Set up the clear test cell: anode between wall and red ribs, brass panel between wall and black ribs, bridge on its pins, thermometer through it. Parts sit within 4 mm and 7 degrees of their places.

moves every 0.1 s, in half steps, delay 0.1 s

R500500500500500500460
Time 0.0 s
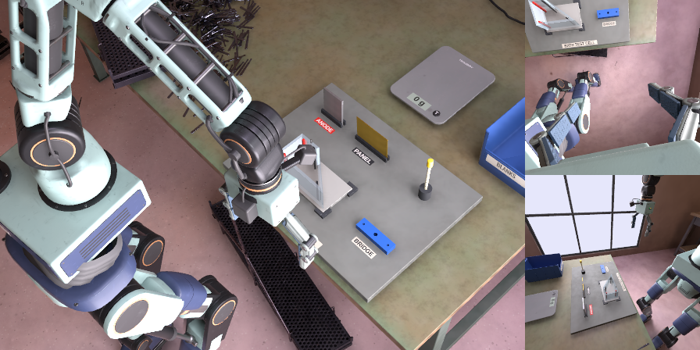C556 R482743386501600500577499436138e420627428

R503504514500498500460
R509512538500492500460
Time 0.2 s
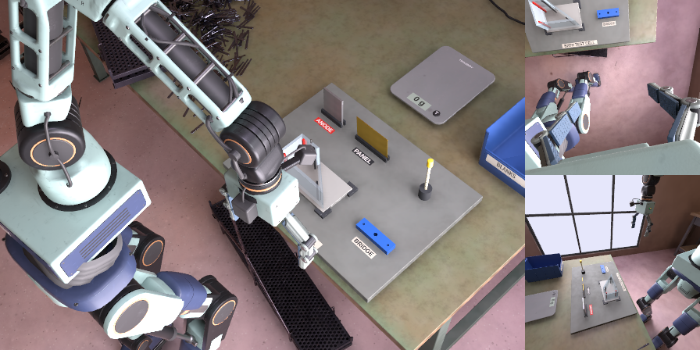C556 R483743387501600500577499436126e420627428

R519522569500486500460
R525530593500480500460
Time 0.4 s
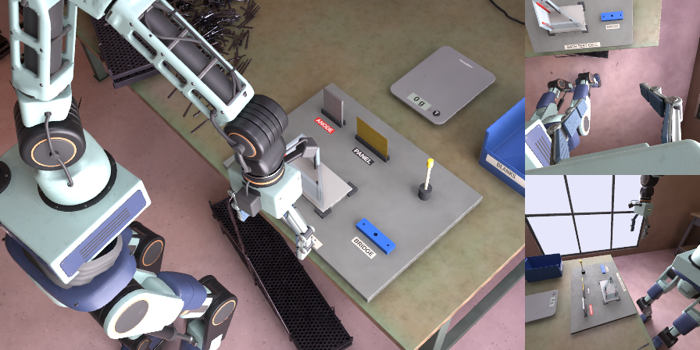C556 R484745392501600500579499439106e420627429

R527534604500472500460
R528536609500468500460
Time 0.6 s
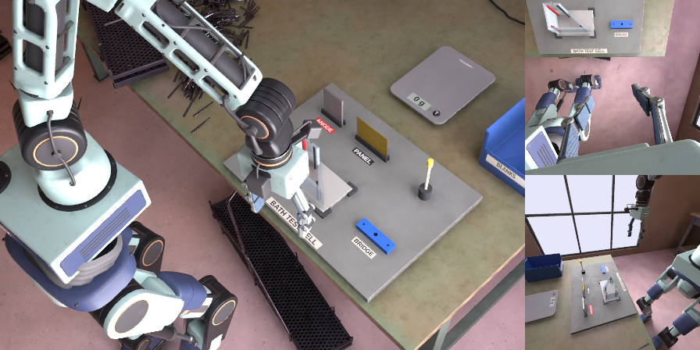C556 R487748403501600500584499446077e421627432

R530536609500466500460
R530536609500464500500
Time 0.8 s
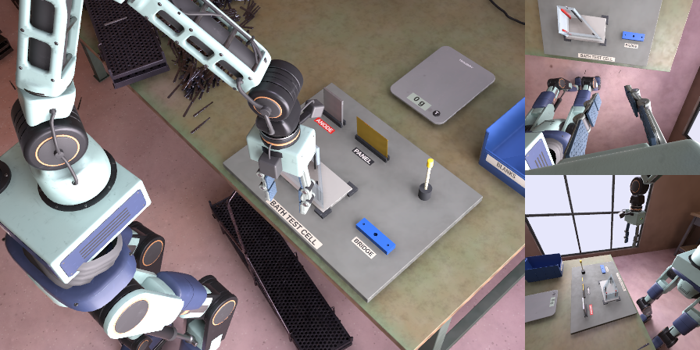C556 R490752415500600499591499457048e423628435

R529534607501462498500
R530534609501458498500
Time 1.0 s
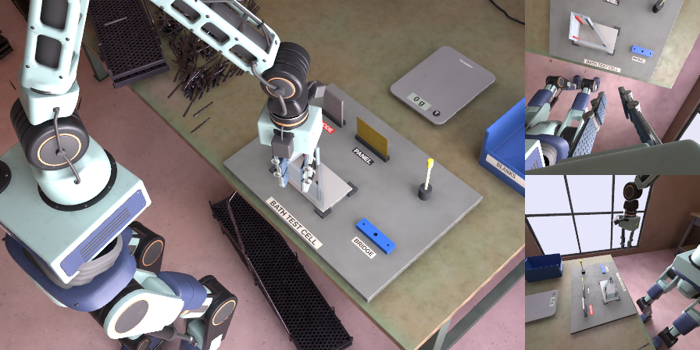C556 R493756427500600499596500471030e426630439

R530536609502458501500
R530536609502456501500e532528546
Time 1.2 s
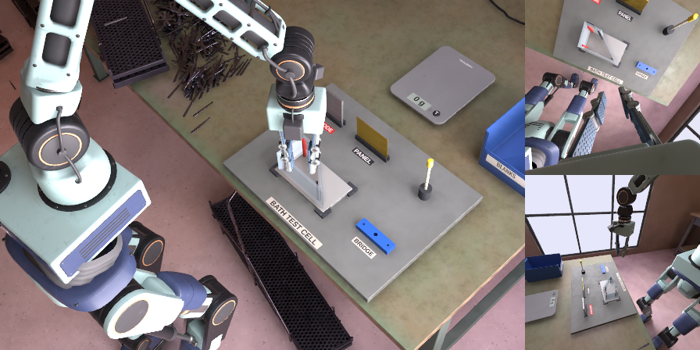C556 R497760439500600499599499487030e429632444

R530536609501456498500
R529534607501458498500
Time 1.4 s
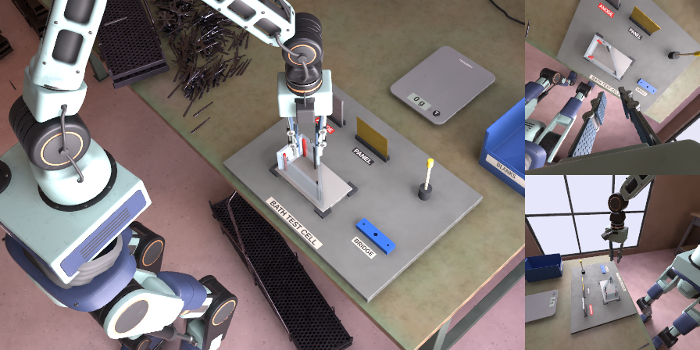C556 R500764451500600499600500503030e433635449

R530536607502458501500
R530536609502458501500
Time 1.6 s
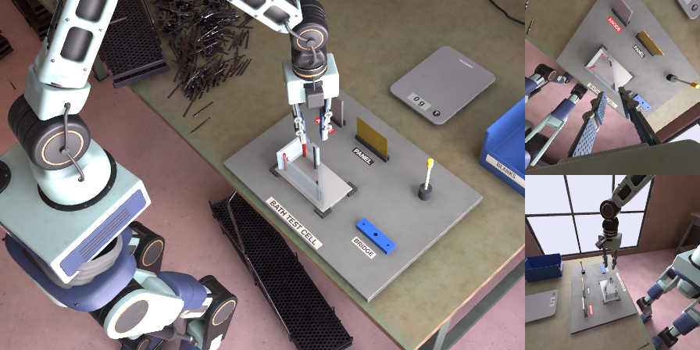C556 R504769466500600499597500523030e439642456

R530536609501460498500
R530534609501462498500
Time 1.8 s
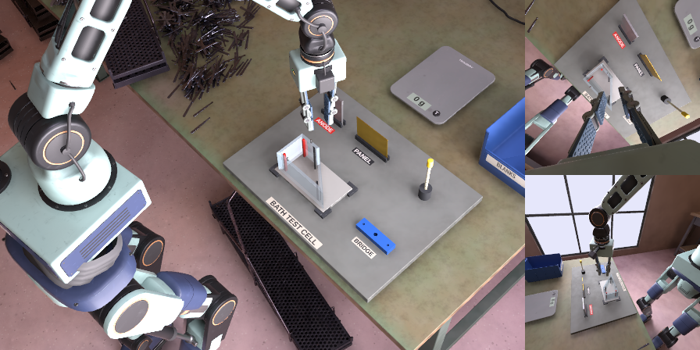C556 R506772476500600499594501535030e441644459

R530536609501466498500e526554550
R530536607503470499500e525560552
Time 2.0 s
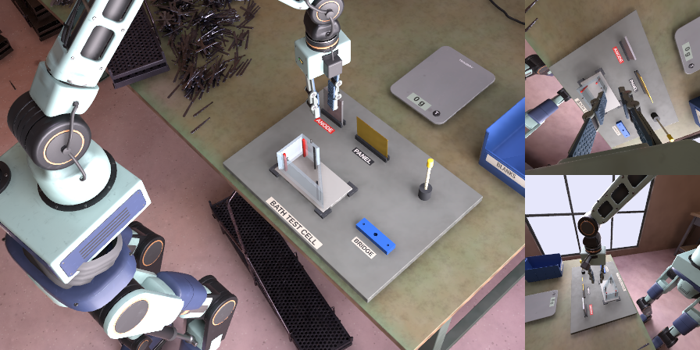C556 R510776488500600499588501548030e444650464

R526538597503474499500
R522542579501480498500
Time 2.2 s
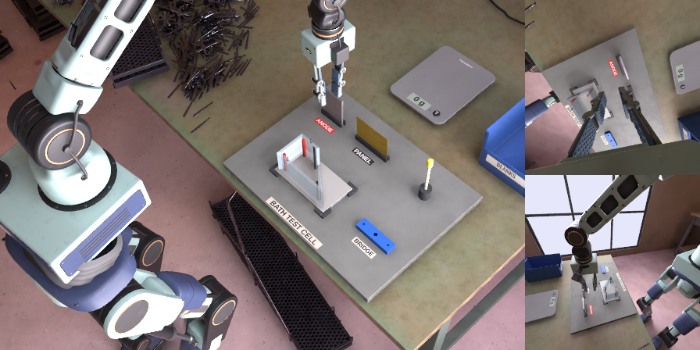C556 R513780499500600499582500557030e447657470

R515540551501486498500
R508534524503492499500
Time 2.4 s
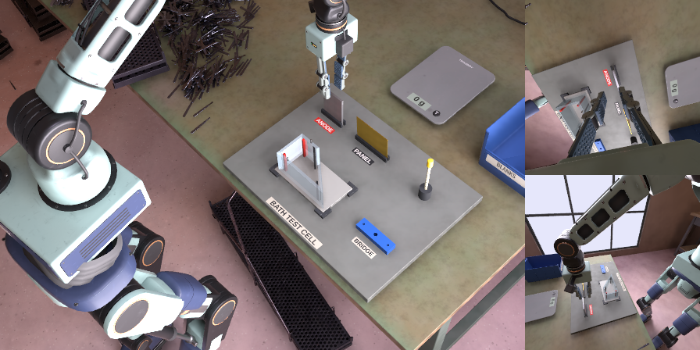C556 R515785507500600499578501563030e449663475

R504520508503496499500
hold
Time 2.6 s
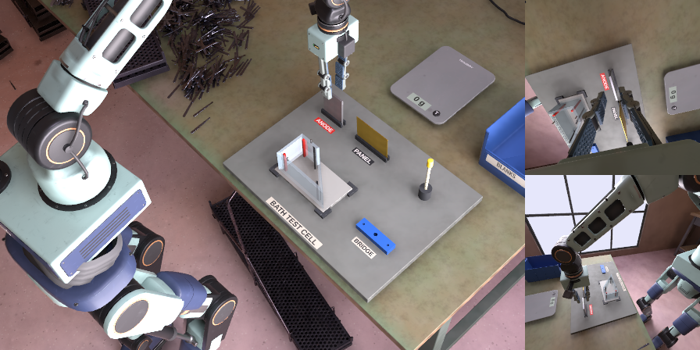C556 R515788509500600499576500565030e451667476

R501500498
R501500498
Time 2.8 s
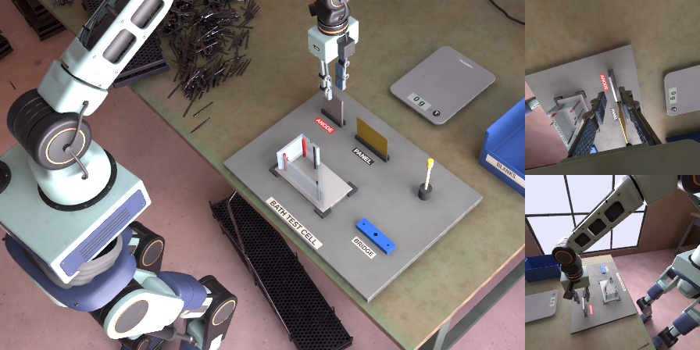C556 R515789509501600499576500565030e451668476

hold
hold
hold
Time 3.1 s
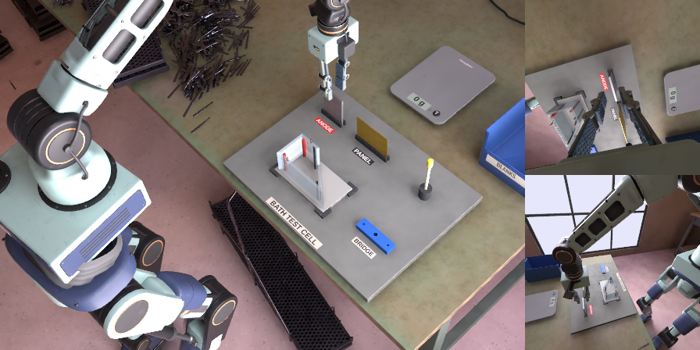C556 R515789509501600500576500565030e451668476

R498522506
R498544510502500501500
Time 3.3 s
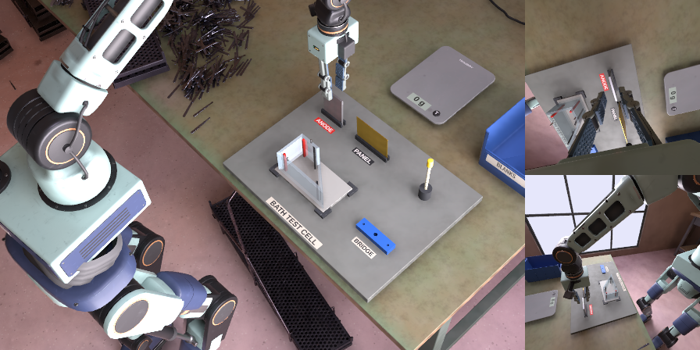C556 R515789509501600500576499565030e451668476

R499544508
R501526503503500499470
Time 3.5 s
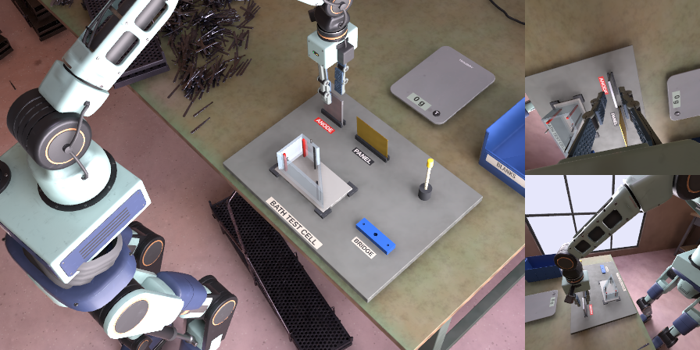C556 R515795510500600500576500565030e453671477

R499510502
R498504499
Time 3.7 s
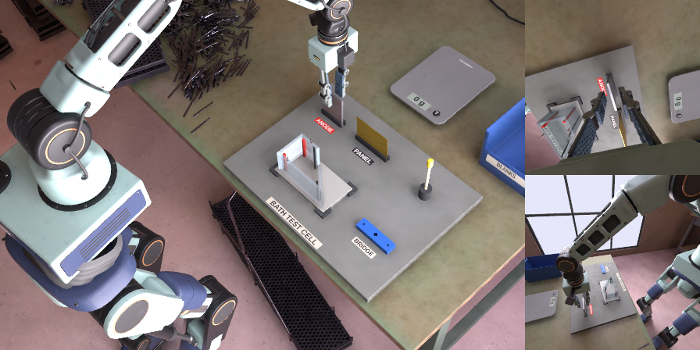C556 R515797511501600501576499565027e454672477

hold
hold
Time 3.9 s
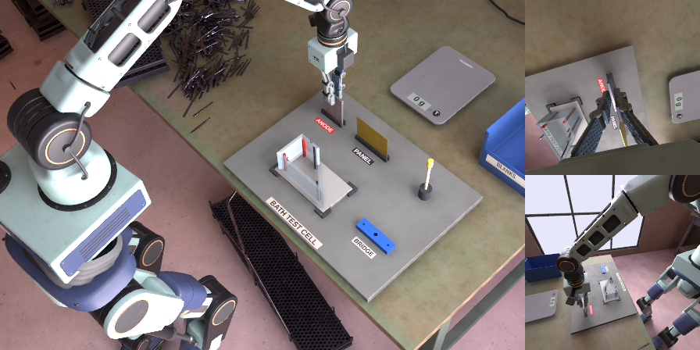C556 R515797511501600501576499565004e454672477

hold
R500496500
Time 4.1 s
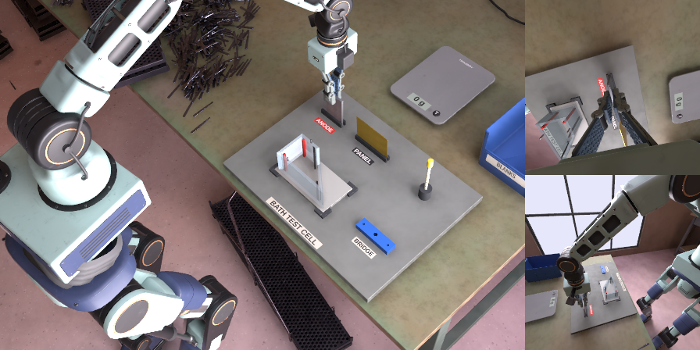C556 R515797511501600501576499565004e454672477

R500474500
R500446500500502500500
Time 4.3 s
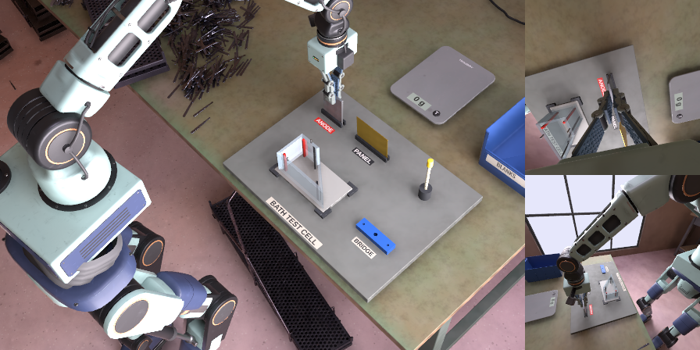C556 R515795511501600501576499565004e453671477

R496418494501522498500
R489402485503544497500
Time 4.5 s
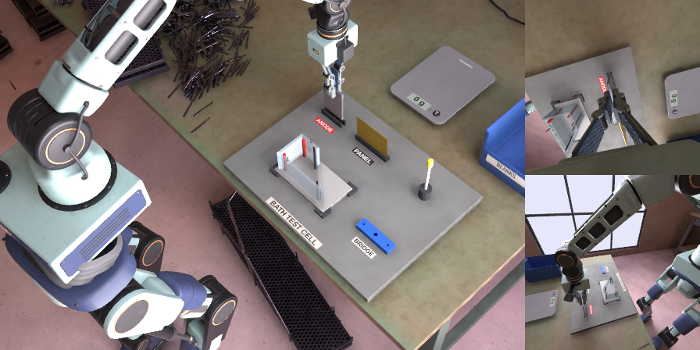C556 R515789510501600501578498563004e452669476

R478406473505560498500
R469428458505568498500e444434485
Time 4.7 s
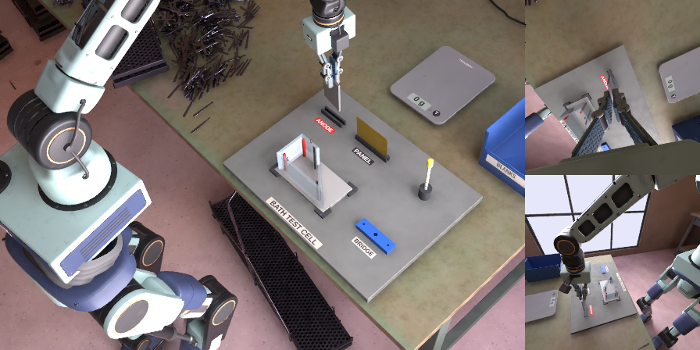C556 R513778508503600503589496546004e448661474

R463456450504572500500
R458472446506574500500
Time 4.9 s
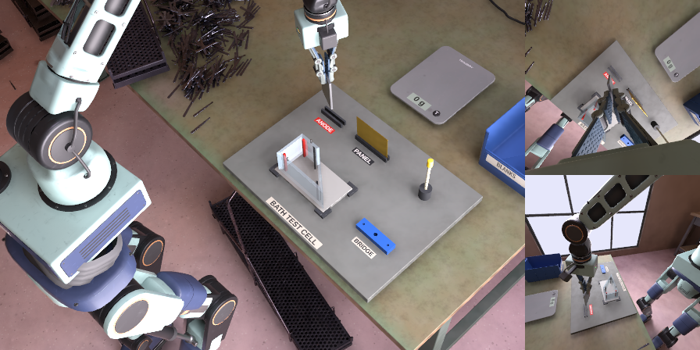C556 R510772503505600504598494521004e441653472

R455486443509572499500
R454494440508572501500
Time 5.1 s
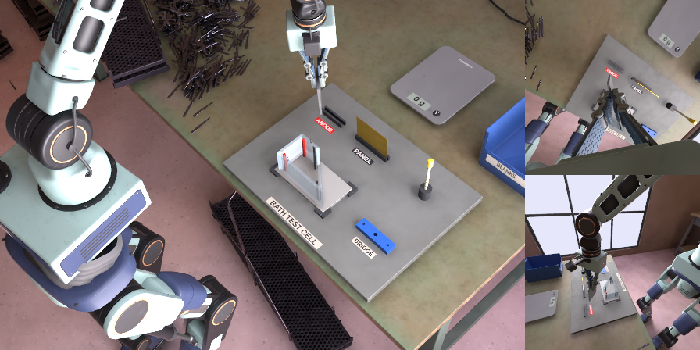C556 R505770497507600506600494492004e436647470

R453498438508572501500
R451502437508570501500
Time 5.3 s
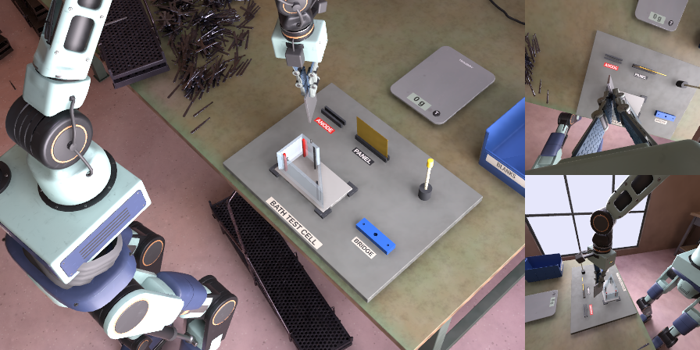C556 R500769490509599508593495465004e431643467

R454512440507562503500
R458522446507552503500
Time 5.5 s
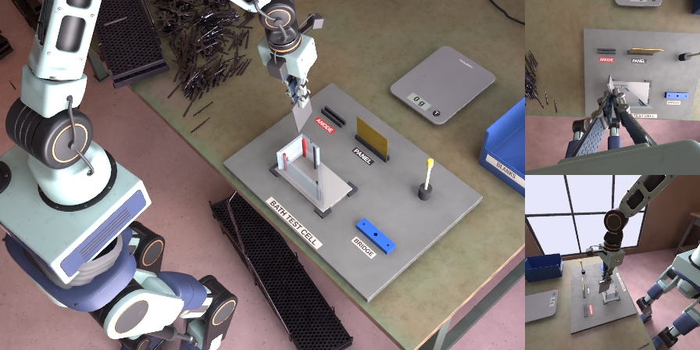C556 R494770483511599509581497442004e427639464

R474526467506534502500e499498497
R489524485503518503500
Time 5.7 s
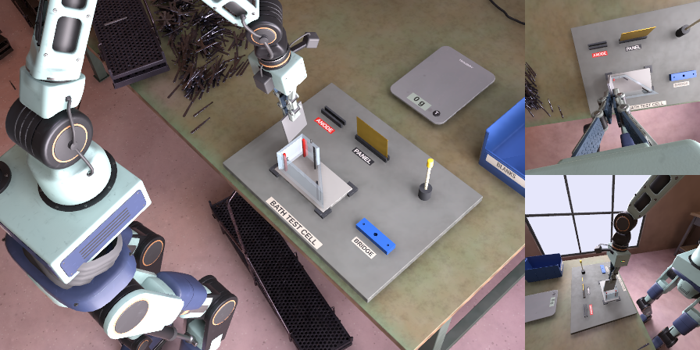C556 R490773478512599510570499428004e426637462

R497516497499508502500
hold
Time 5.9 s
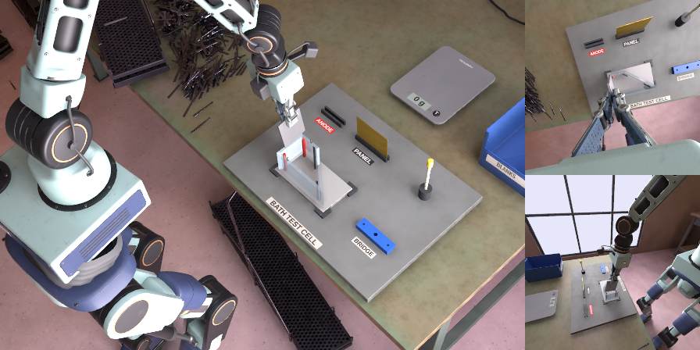C556 R489776477511599510566501425004e427638462

hold
hold
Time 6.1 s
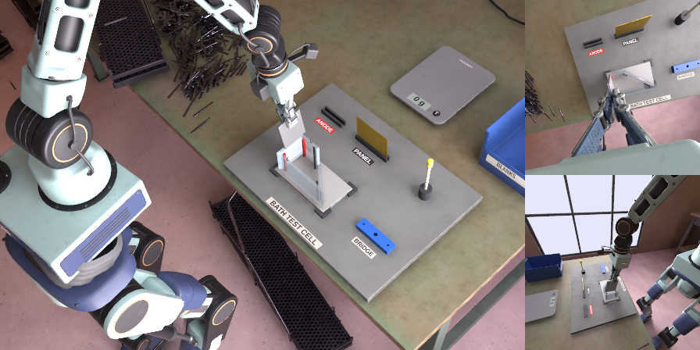C556 R489776477511599510565500424004e427638463

hold
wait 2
R500510500
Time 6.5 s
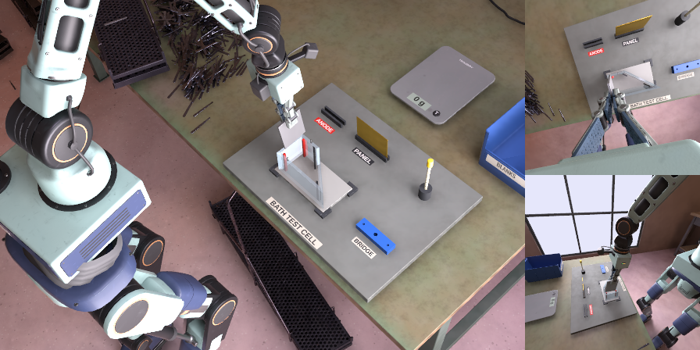C556 R489776477511599510566500424004e427638463

R500520500
R497516501
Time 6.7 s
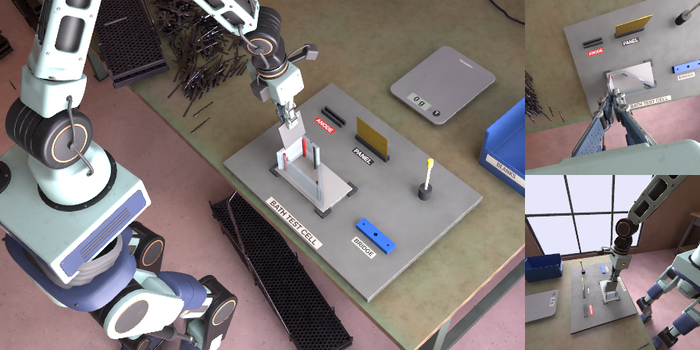C556 R489777477511599510566500425004e428639463

R493506502
R490500498498498499500
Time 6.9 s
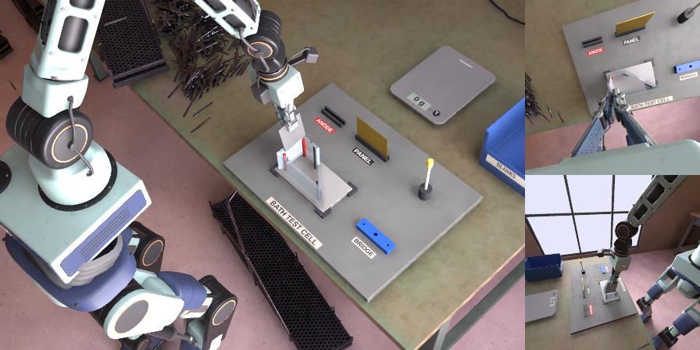C556 R489779477511599510565500424004e429639464

R489500494497498501500
R495504496496500505500
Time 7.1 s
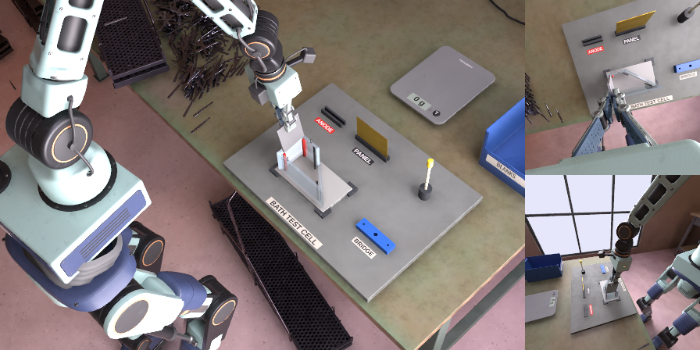C556 R488779477512599509566499425004e428639464

R504510501494502511500
R510518508491500512500
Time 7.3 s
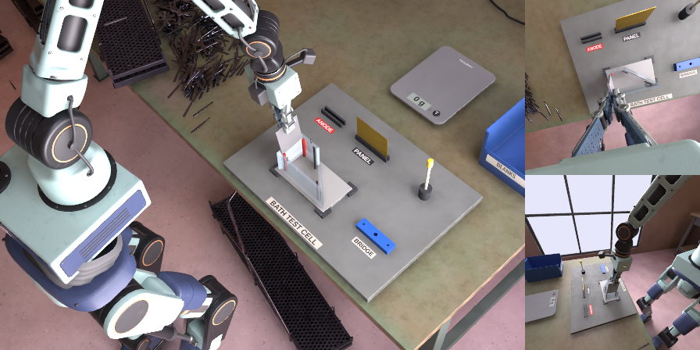C556 R488780477508599506566500425004e429641467

R510526508489500511500
R509538505493500508500
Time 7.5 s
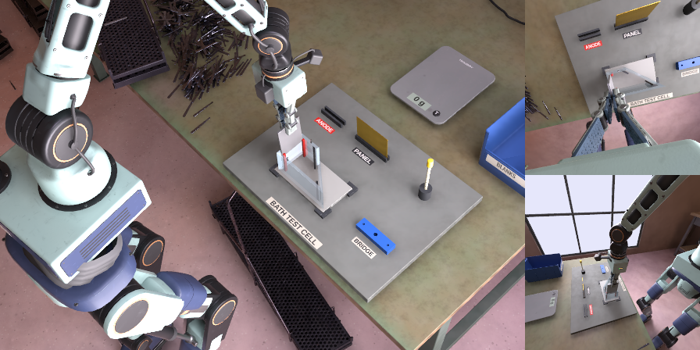C556 R489782478504600503566500425004e430643469

R507548503497500503500
R504548501
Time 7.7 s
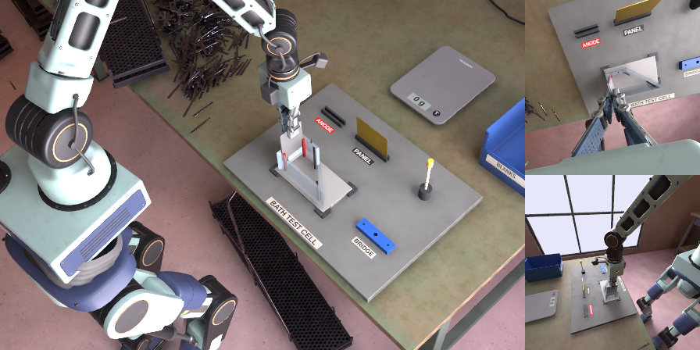C556 R490787478501600501566500425004e433648473

R500538500
R500524500
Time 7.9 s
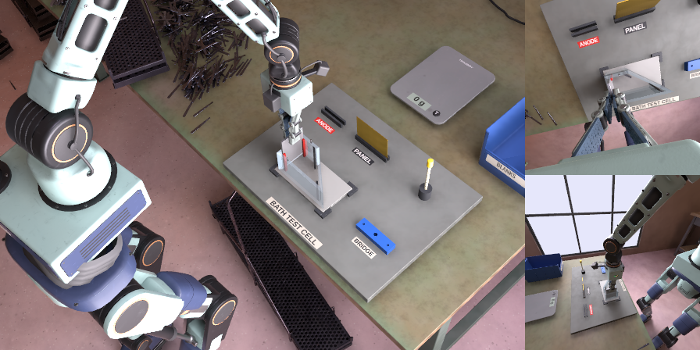C556 R490793478501600501566500425004e437651474

R500512500
R500504500
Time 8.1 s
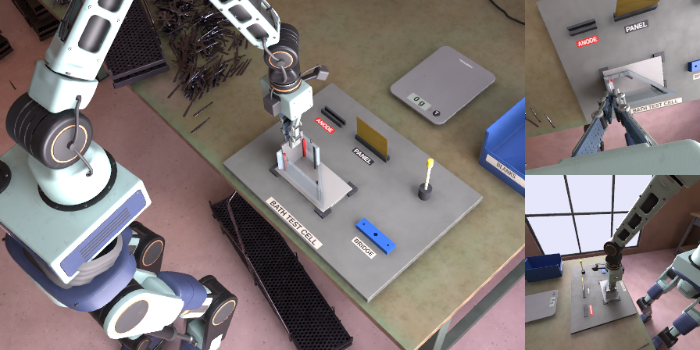C556 R490795478501600501566500425004e439653475

hold
hold
R500502500500500500524
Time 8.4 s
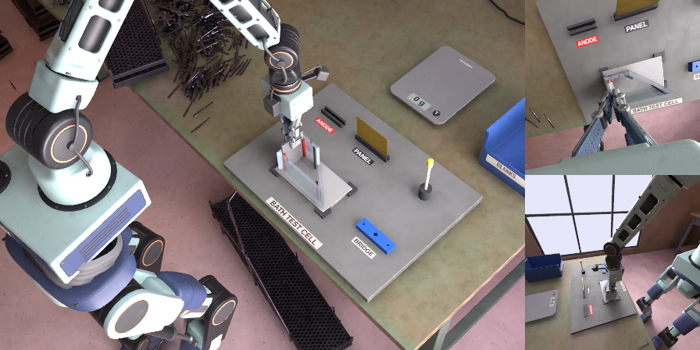C556 R490795478501600501566500425004e439653475

hold
hold
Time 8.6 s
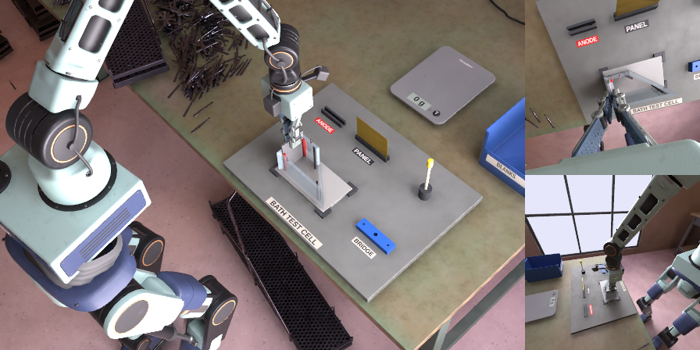C556 R490795478501600501566500425006e439653475

hold
hold
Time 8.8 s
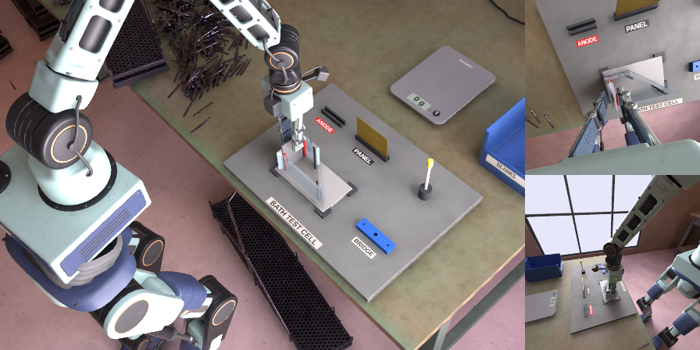C556 R490796478501600501566500425029e439654475

hold
R500484500
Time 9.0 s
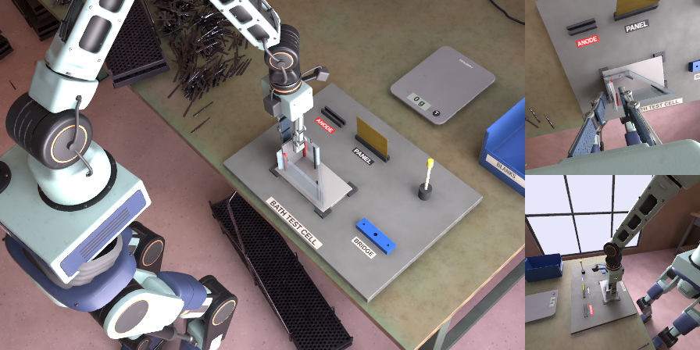C556 R490796478501600501566500425030e439654475

R501456498500498500500
R520444503500478500500
